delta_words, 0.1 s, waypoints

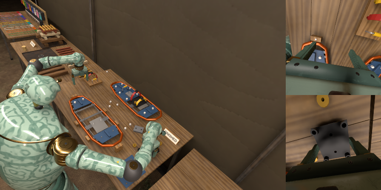R 162 985 672, 1 100 0, 64 0 -77, 93. L -400 877 1198, 0 100 0, 74 0 67, 102. Base. Camera 1829, 8 62 78, 99 -12 0

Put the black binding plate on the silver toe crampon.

R left 71 up 58 away 36 tipaway 0 close 10 L right 0 tipaway 0 B500500500
